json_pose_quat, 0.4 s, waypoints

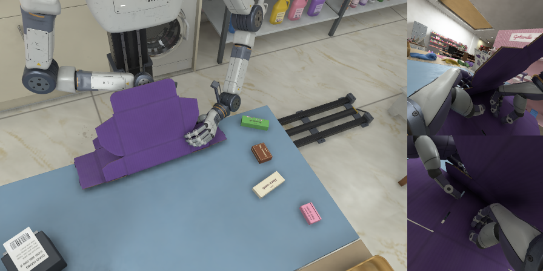R 246 -7 837, -2 1 -100, 100 -2 -2, 9, tips 16 36 121, 21 59 122, 4 62 122, -12 67 121, -28 70 109. L 305 77 895, -8 -93 -35, -87 24 -43, 50, tips 15 -13 125, 22 -77 125, 4 -80 126, -12 -81 122, -28 -83 109. Base. Camera 916 -237 1856, -49 31 -81, 42 90 9
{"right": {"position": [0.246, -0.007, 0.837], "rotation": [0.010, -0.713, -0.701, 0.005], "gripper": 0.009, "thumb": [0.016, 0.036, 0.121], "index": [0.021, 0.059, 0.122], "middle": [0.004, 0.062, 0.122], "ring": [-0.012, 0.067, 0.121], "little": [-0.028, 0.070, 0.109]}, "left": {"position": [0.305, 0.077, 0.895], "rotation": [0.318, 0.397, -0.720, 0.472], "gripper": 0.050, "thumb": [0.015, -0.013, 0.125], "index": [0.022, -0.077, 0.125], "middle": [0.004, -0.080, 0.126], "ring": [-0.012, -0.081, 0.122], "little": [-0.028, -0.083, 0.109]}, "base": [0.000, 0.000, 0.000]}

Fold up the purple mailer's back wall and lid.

{"right": {"position": [0.249, -0.009, 0.830], "rotation": [0.013, -0.713, -0.701, 0.012], "gripper": 0.000, "thumb": [0.016, 0.040, 0.121], "index": [0.021, 0.059, 0.123], "middle": [0.004, 0.062, 0.125], "ring": [-0.012, 0.065, 0.122], "little": [-0.028, 0.067, 0.109]}, "left": {"position": [0.284, 0.076, 0.881], "rotation": [0.275, 0.377, -0.740, 0.485], "gripper": 0.047, "index": [0.022, -0.072, 0.124], "middle": [0.004, -0.079, 0.125]}}
